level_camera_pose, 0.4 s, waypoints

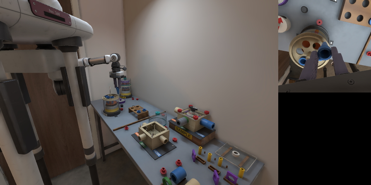R -178 258 974, 1 100 1, 85 0 -52, 28. Base. Camera 491, -1 31 95, 100 2 0
R456564494501600501585500448028 B500500500

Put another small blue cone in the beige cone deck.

R448569494500600500569500428025
